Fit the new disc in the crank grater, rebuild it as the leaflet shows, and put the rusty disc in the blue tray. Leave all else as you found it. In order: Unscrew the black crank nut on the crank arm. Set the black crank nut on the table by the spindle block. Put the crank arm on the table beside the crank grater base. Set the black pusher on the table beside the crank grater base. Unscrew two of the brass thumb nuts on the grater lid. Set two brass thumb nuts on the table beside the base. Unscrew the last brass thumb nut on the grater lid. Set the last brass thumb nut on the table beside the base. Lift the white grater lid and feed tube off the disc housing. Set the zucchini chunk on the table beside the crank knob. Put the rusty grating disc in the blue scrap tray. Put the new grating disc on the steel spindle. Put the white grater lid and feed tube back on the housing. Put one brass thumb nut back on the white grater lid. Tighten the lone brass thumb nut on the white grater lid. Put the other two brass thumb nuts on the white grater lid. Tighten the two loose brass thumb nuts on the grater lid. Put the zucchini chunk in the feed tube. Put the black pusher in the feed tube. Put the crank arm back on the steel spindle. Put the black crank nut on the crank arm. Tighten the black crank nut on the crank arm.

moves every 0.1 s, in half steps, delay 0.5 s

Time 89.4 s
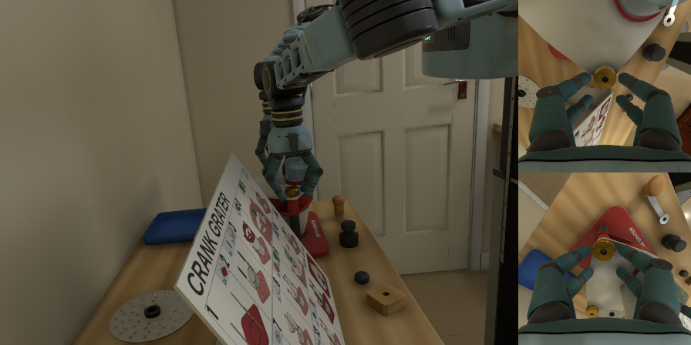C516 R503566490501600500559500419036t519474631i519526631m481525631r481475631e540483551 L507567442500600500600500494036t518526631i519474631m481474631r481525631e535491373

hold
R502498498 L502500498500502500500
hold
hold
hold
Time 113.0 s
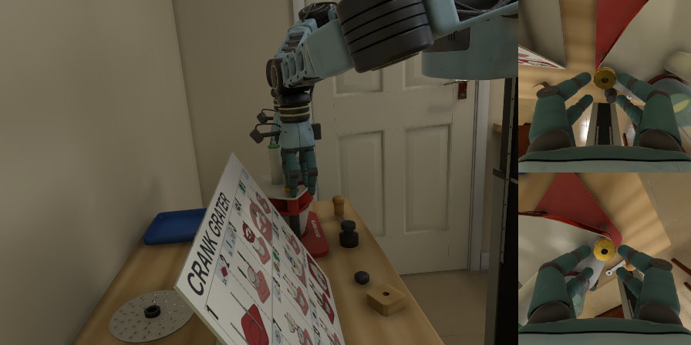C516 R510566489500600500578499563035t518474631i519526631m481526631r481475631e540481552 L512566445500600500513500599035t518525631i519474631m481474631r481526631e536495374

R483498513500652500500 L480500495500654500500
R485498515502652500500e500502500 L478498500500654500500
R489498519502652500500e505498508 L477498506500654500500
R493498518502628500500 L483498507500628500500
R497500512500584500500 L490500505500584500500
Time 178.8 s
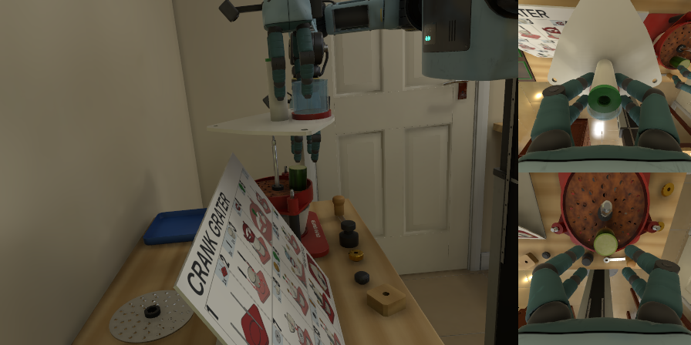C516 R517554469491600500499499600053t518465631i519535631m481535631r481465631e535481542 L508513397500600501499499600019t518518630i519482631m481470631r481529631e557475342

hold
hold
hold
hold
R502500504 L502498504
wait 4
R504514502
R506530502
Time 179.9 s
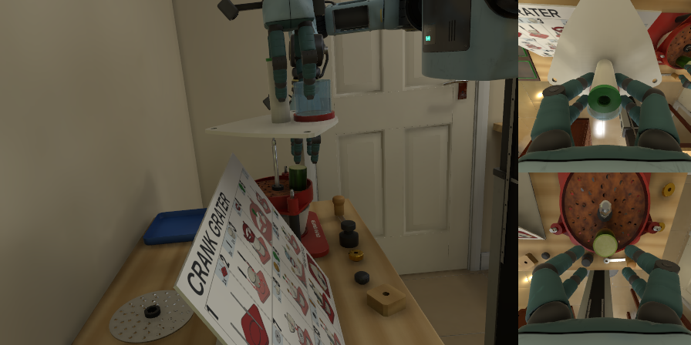C516 R517555469491600500499500600053t518465631i519535631m481535631r481465631e535481543 L508513394500600500499500600019t518518630i519482631m481470631r481529631e560476340

R508542503500500498500
R506542502
R504536502
R504526502
R502516502
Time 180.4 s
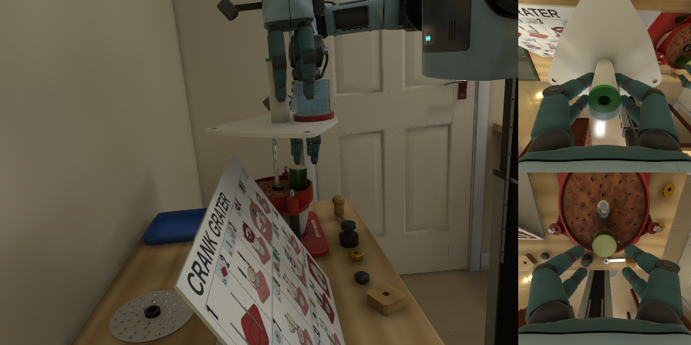C516 R517557470491600500499500600053t518465631i519535631m481535631r481465631e535482543 L508513394500600500499500600019t518518630i519482631m481470631r481529631e560476340

hold
hold
hold
hold
Rt500512500i500488500m500488500r500512500
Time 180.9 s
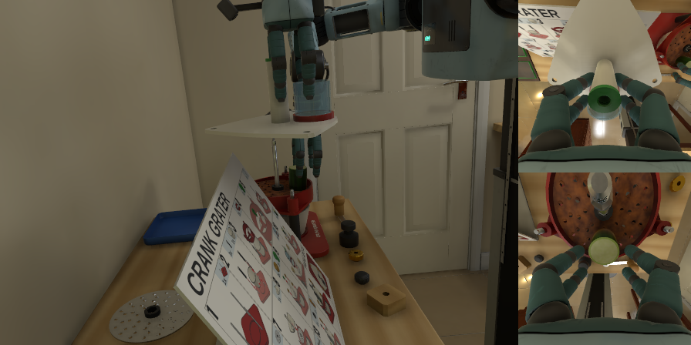C516 R517563470492600500499500600053t518465631i519535631m481535631r481465631e535485542 L508513394500600500499500600019t518518630i519482631m481470631r481529631e560476340

hold
Rt500502500i500497500m500497500r500503500
Rt500504498i500493498m500493498r500507498
Rt500505498i500491498m500493498r500507498
Rt500507498i500490498m500492498r500508498
hold
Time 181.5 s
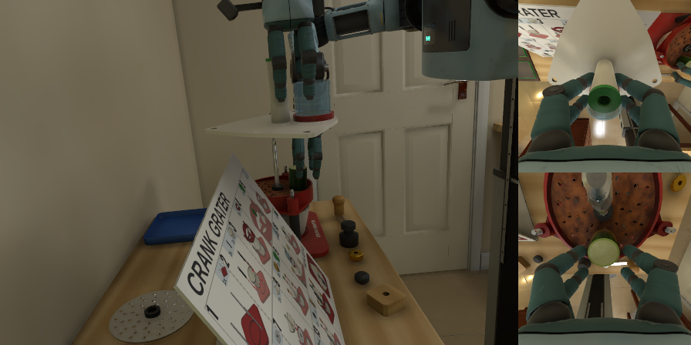C516 R517564470492600500499500600038t518473632i519528631m481527631r481472631e535486542 L508513394500600500499500600019t518518630i519482631m481470631r481529631e560476340

hold
hold
Lt500482493
hold
hold
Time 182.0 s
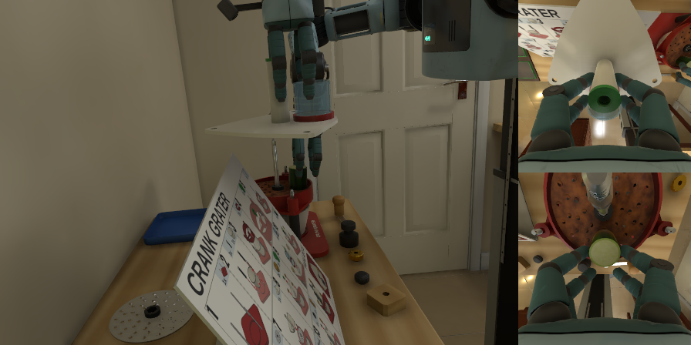C516 R517564470492600500499500600036t518474630i519526631m481519629r481481629e535486542 L508513394500600500499500600019t518518630i519482631m481470631r481529631e560476340

R502482500
R504466502
R505452510500496500500
R510450525500490500500
R522460556498480500500
R534478587500472500500
R542502613500466500500 L504496504
R549522624500460500500e587500608
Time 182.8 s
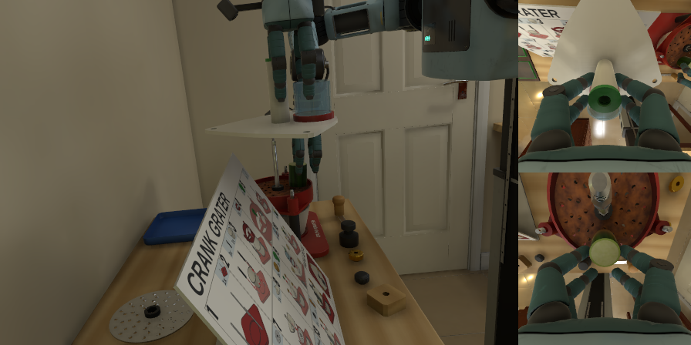C516 R517560470492600500499500600036t518474630i519526631m481518629r481481629e535484542 L508513394500600500499500600019t518518630i519482631m481470631r481529631e560476340

R549542626500458500500e595506601
R550556622500458500500
R546574614500458500500
R543586603500458500500
R536602587500458500500
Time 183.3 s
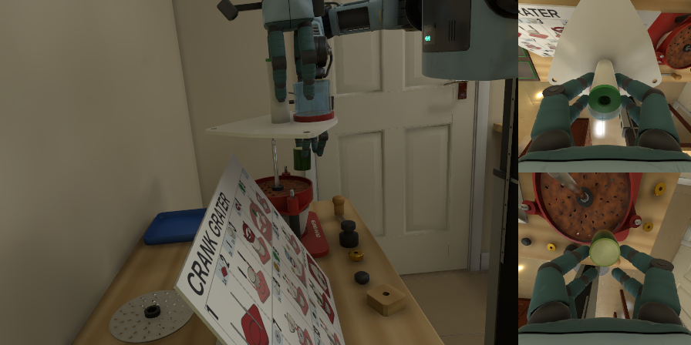C516 R523557486492600498481500598036t518474630i519526631m481518629r481481629e545482559 L508513394500600500499500600019t518518630i519482631m481470631r481529631e560476340

R529612570500458500500
R521614550502464500500e518540505
R514606529502470500500e496540494
R509584515e487534489
R506560504500490502500e483524487
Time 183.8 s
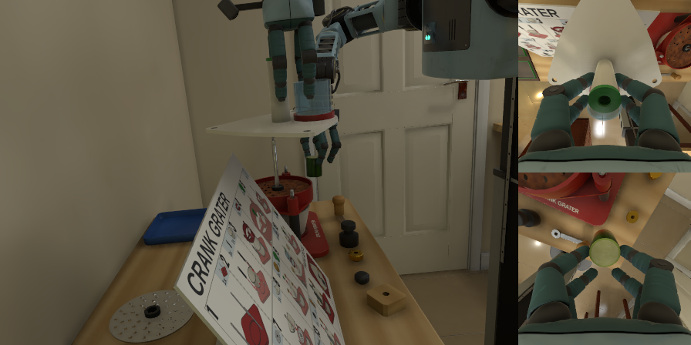C516 R531571508492600495453501589036t518474630i519526631m481518629r481481629e564485574 L508513394500600500499500600019t518518630i519482631m481470631r481529631e560475340

R504538502
R502524500
R502512500
hold
hold
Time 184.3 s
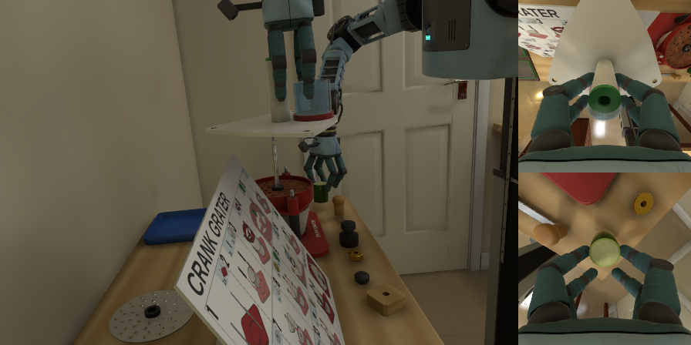C516 R534591514494600494438501578036t518474630i519526631m481518629r481481629e565492574 L508513394500600500499500600019t518518630i519482631m481470631r481529631e560475340

hold
R502500500
hold
hold
R502502498
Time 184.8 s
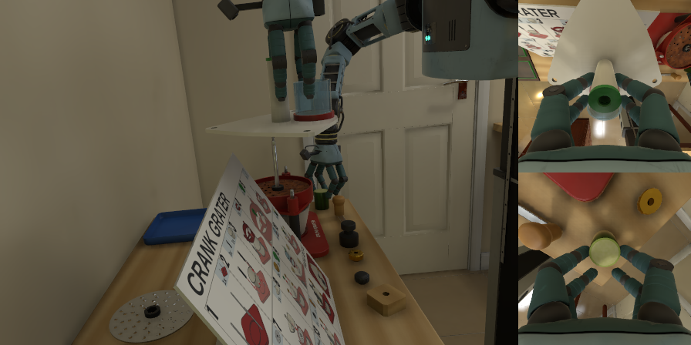C516 R534594514493600494437500578036t518474630i519526631m481518629r481481629e564493573 L508513394500600500499500600019t518518630i519482631m481470631r481529631e560475340

hold
hold
R502500500
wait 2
Rt500503500i500495499
Rt500499500i500499500
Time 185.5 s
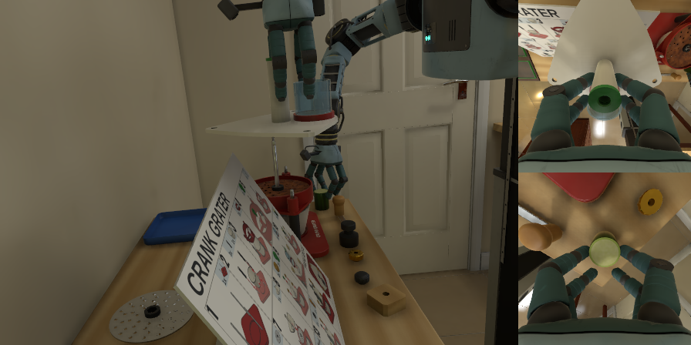C516 R534594514493600494437500578036t518474630i519526631m481518629r481481629e564494573 L508513394500600500499500600019t518518630i519482631m481470631r481529631e560475340

Rt500498500i500502500m500502500r500498500
Rt500496500i500505500m500505500r500495500
Rt500492500i500510500m500513501r500487501
Rt500492500i500508500m500513501r500487501
Rt500496500i500504500m500511501r500490501
Rm500506501r500494501
Rm500504501
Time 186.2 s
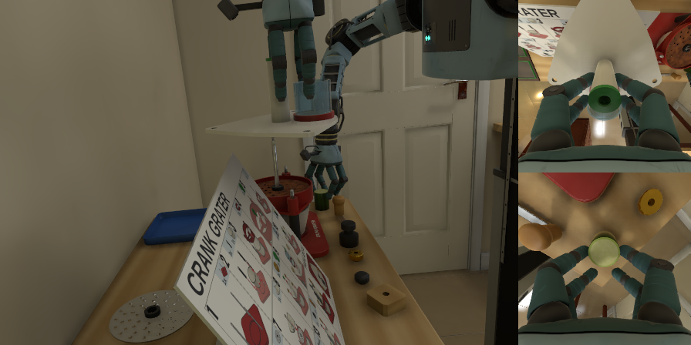C516 R534594514493600494437500578038t518472631i519527631m481519629r481481629e564494573 L508513394500600500499500600019t518518630i519482631m481470631r481529631e560475340

Rr500498501
hold
hold
R502480500
R500462500
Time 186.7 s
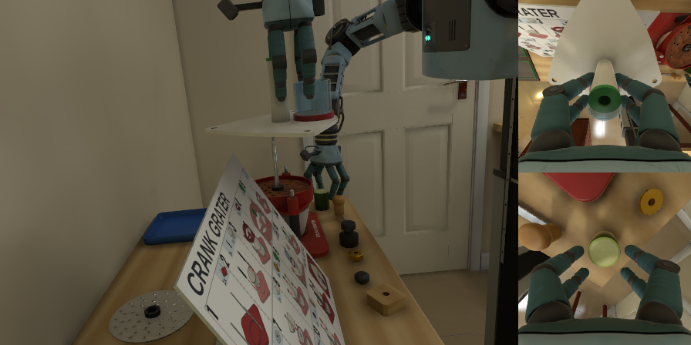C516 R534594514493600494437500578054t518465631i519535631m481535631r481466631e564494573 L508513394500600500499500600019t518518630i519482631m481470631r481529631e560475340

R486446503
R472444504
R462456505
R461472507
R470486506
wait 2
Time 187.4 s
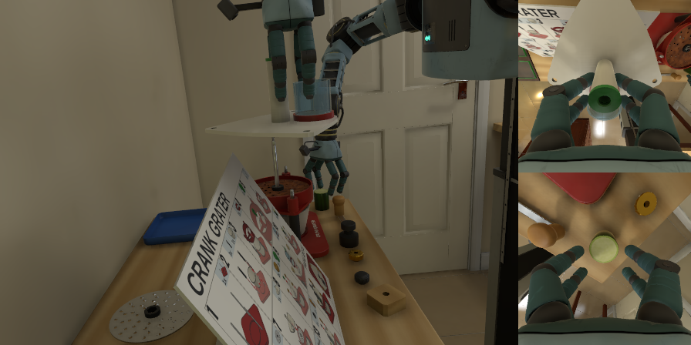C516 R533589514493600494437500578054t518465631i519535631m481535631r481465631e566491574 L508513394500600500499500600019t518518630i519482631m481470631r481529631e560475340

hold
hold
hold
Rt500498501i500502501m500502501r500498501
Rt500491502i500509502m500509502r500491502
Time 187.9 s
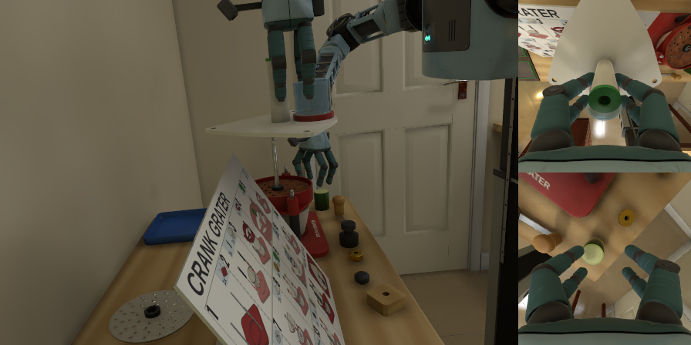C516 R526584515493600494437501578054t518465631i519535631m481535631r481465631e565490574 L508513394500600500499500600019t518518630i519482631m481470631r481529631e560475340

Rt500480502i500520502m500520502r500480502
Rt500475500i500526500m500526500r500474500
Rt500479498i500523498m500523498r500477498 Lt501483494m500532487r500469488
Ri500514498
hold
hold
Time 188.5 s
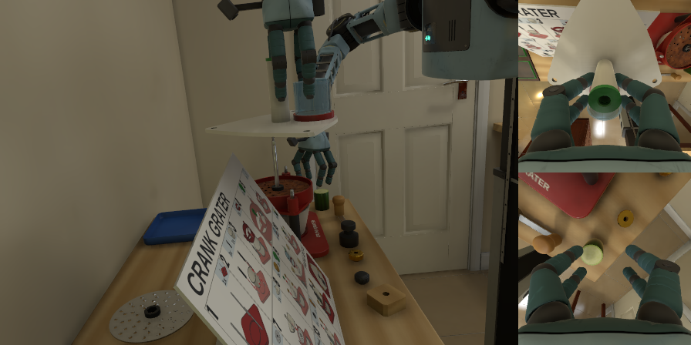C516 R526584515493600494437500578065t518459632i519540632m481540632r481460633e565490574 L508513394500600500499500600019t518518630i519482631m481470631r481529631e560475340

hold
R502488500496518496500t500512500i500488500m500488500r500512500
R500478500491540489500m500488500
R494466498485564483500t500511499i500490499m500489499r500510499
R490458495484582477500t500511499i500490499m500490499r500509499
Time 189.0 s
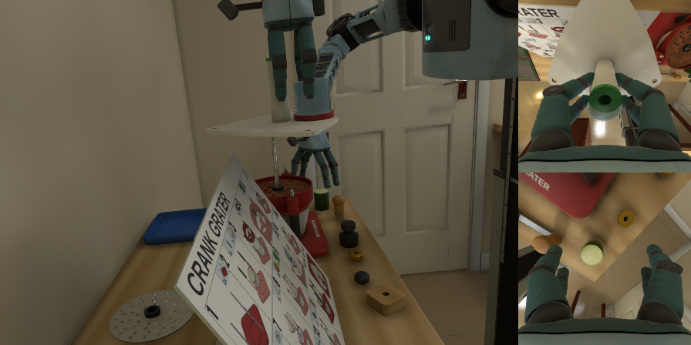C516 R526584515493600494437500578112t518434631i519566631m481566631r481434632e565490574 L508513394500600500499500600020t519518631i519482631m481471630r481530631e560475340

R484454493484592473500t500512496i500489499m500489499r500510499e500484502
R481454491484596469500t500513489i500488494m500488492r500511495
R477456486486598467500t500517483i500487488m500486487r500512489
R473460484489596463500t500514485i500483483m500484483r500517483
R471462482491596461500t499510489i500486485m500487486r500514484
R469464480493594459500t500503496i500490489m500490490r500511488
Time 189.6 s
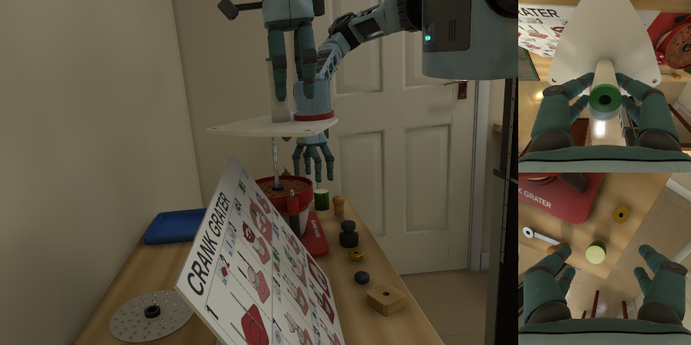C516 R525579515499599488468511594083t518452631i519551631m481550631r481449631e567488575 L508513394500600500499500600020t519518631i519482631m481471630r481530631e560475340

R467466480495594458500t500502498i500497495m500496496r500504495
R465468478497594456500i500498497m500498497r500502497
R466470476499592452500t500502499i500499500m500498500r500502500
R466472474502592450500t500504498i500495498m500495498r500505498e456494471
R466474474506590446500t500501499i500498499m500499499r500502499e456496469
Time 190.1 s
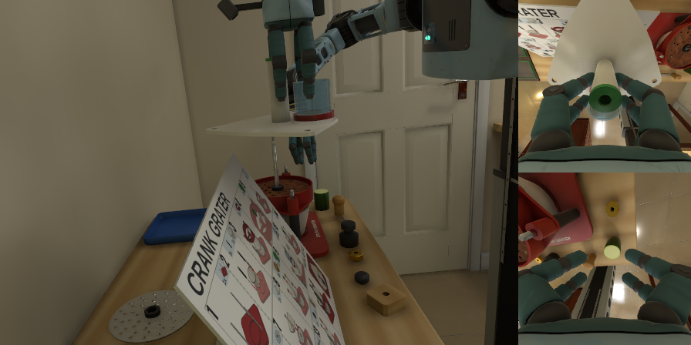C516 R520571512511596476536519592039t518473611i519529614m481529614r481470614e564487574 L508513394500600500499500600020t519518631i519482631m481471630r481530631e560475340

R466474472508588446500t500499500i500500499m500501499r500500499e456498467
R466476472510586445500m500502500e456500465
R466478470512586443500 Le500496500
R466480468514584439500r500499500
R466480466516582437500
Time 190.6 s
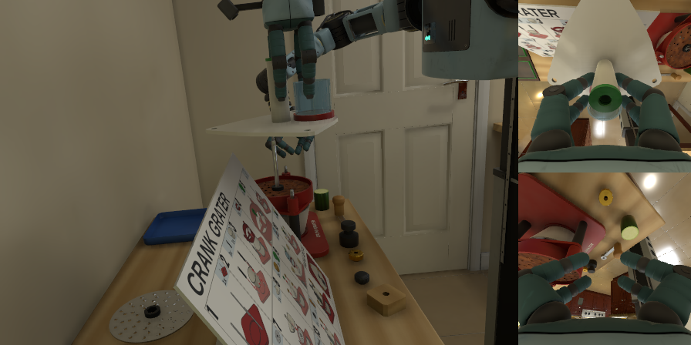C516 R513565507522591464586499551031t518477609i519524610m481524610r481476610e557486569 L508513394500600500499500600020t519518631i519482631m481471630r481530631e560475340

R468482466519580435500
R470482464521578435500
R471484462523576433500
R473486460523574431500
R475488458525572430500
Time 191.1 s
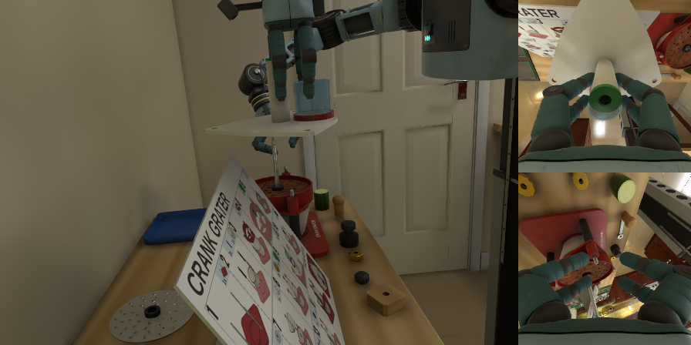C516 R506560501533583455591460494034t518475609i519525610m481525610r481475610e548486562 L508512394500600500499500600020t519518631i519482631m481471630r481530631e560475340

R477488456527568428500
R479490456529566426500
R483492455531564424500
R487494451534562422500
R491498451534558422500
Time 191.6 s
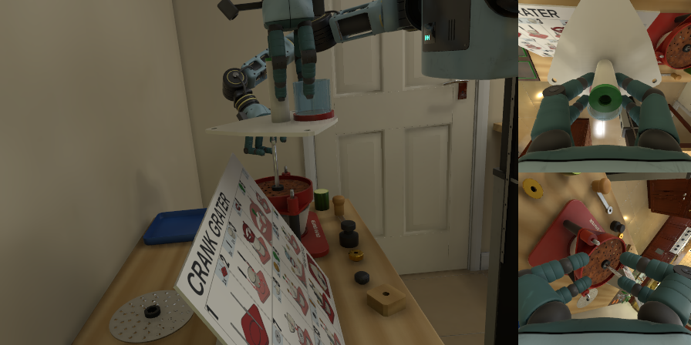C516 R500557493543572446549431447034t518475609i519525610m481525610r481475610e541488552 L508513394500600500499500600020t519518631i519482631m481471630r481530631e560475340

R498502450536556420500
R503506450538552420500
R509512453538550418500
R513518459538544420500
R514520469533536432500
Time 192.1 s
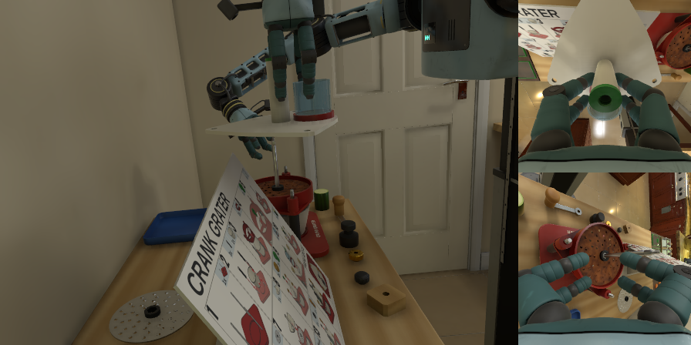C516 R496555484552560439483437424034t518475609i519525610m481525610r481475610e534492539 L508513394500600500499500600020t519518631i519482631m481471630r481530631e560475340

R511518481526526450500
R509512491516516469500
hold
hold
hold
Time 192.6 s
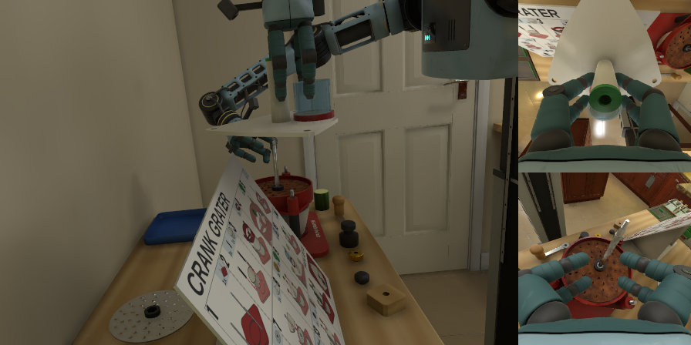C516 R497557474559545433433481428034t518475609i519525610m481525610r481475610e532501526 L508513394500600500499500600020t519518631i519482631m481471630r481530631e560475340

hold
hold
hold
hold
R508496503
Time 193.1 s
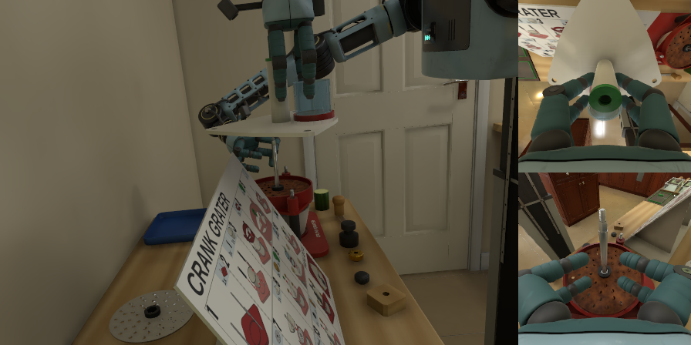C516 R497559472561541432425500434034t518475609i519525610m481525610r481475610e533504521 L508513394500600500499500600020t519518631i519482631m481471630r481530631e560475340

hold
R508496505
R508496503
R506496502
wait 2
R515512491
R526526478
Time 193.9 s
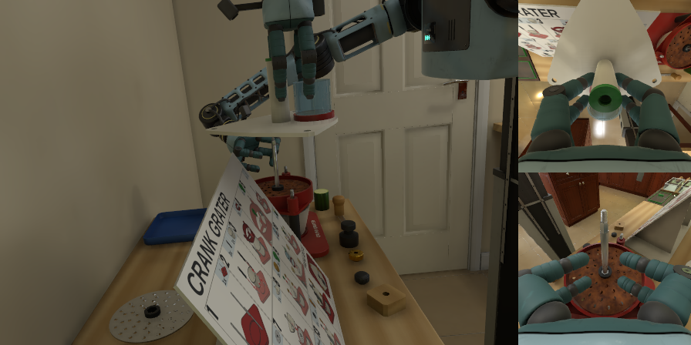C516 R498559473561541432425500434034t518475609i519525610m481525610r481475610e533503522 L508513394500600500499500600020t519518631i519482631m481471630r481530631e560475340

R534542466
R537546462
R532542468
R528536476
R519526487
R513520493
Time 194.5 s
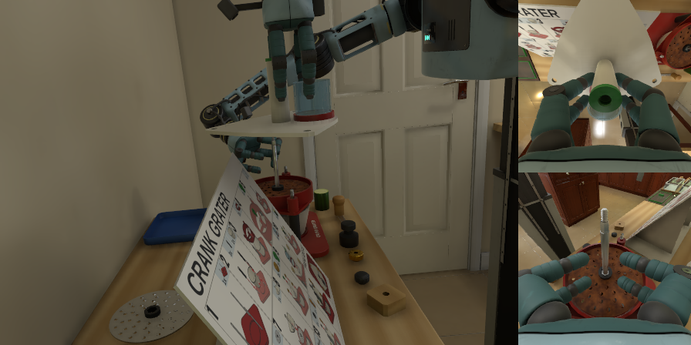C516 R499562471561541432425500434034t518475609i519525610m481525610r481475610e533504523 L508513394500600500499500600020t519518631i519482631m481471630r481530631e560475340

hold
hold
hold
hold
Rt500506500i500495500m500494500r500506500
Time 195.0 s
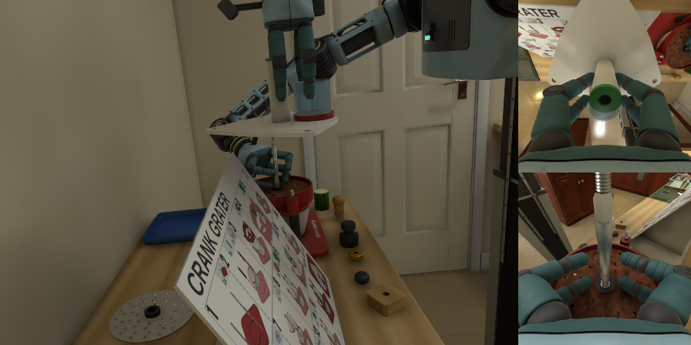C516 R504569465561541432425500434034t518475609i519525610m481525610r481475610e534507522 L508513394500600500499500600020t519518631i519482631m481471630r481530631e560475340

R504500502t500504500i500498500m500498500r500503500
Rt500502498i500496498m500495498r500505498
R504500502t500504497i500493496m500492496r500508496
Rt500505497i500491495m500490495r500509495
Ri500493497m500492497r500507497
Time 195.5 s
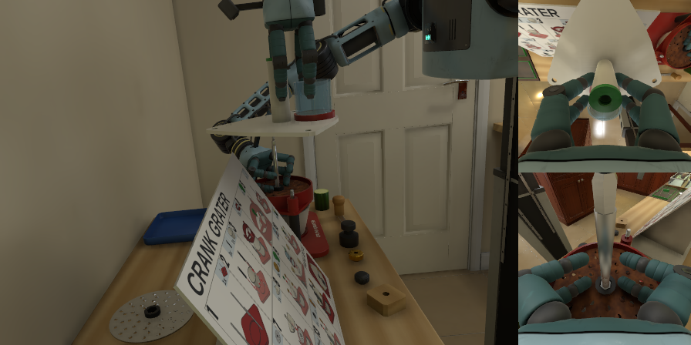C516 R504570465560541432425500434032t518476609i519524610m481524609r481475610e534508521 L508513394500600500499500600020t519518631i519482631m481471630r481530631e560475340

hold
hold
hold
Rr500506497
hold
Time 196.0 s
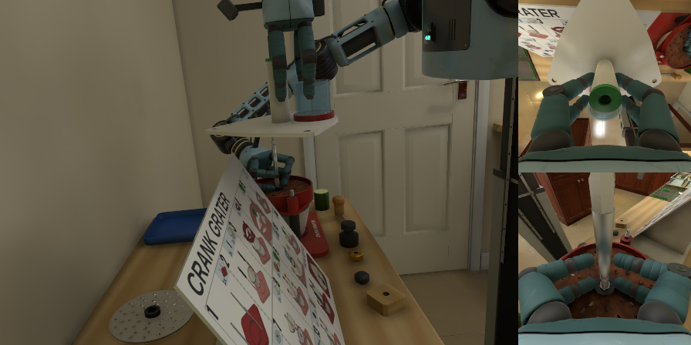C516 R504570465561541432425500434016t518483607i519515605m481519608r481481608e534508521 L508513394500600500499500600020t519518631i519482631m481471630r481530631e560475340

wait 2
R504492502
R504486502
R504478502
R504468502
R506448502
R504426502498500500500 Lt500482493i501530484m501532488r501468488
R504404502e495432550
R504392502
R504384502
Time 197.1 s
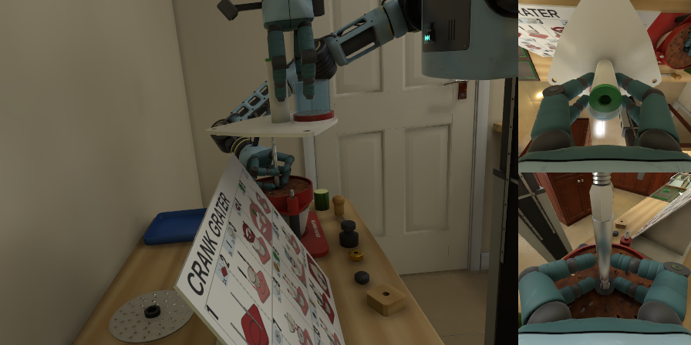C516 R504568465561541432425500434014t518483607i519513605m481519608r481481608e534506524 L508513394500600500499500600020t519518631i519482631m481471630r481530631e560475340

R504384502
R504394502
R508406503
R526416502
R544420501
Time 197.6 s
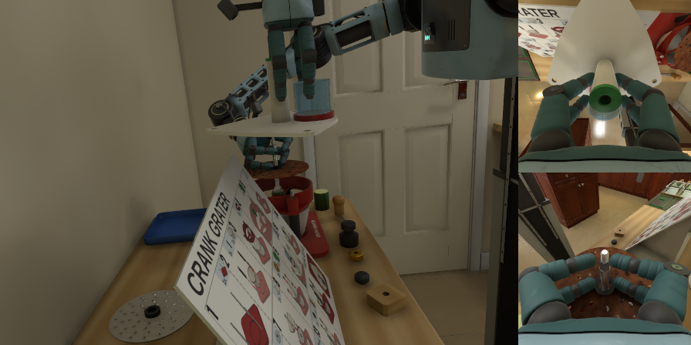C516 R504553465560541431425500434014t518483607i519513605m481519608r481481608e533493534 L508513394500600500499500600020t518518631i519482631m481471630r481530631e560475340

R562420502
R570420503
R562432504
R548448503
R530470502
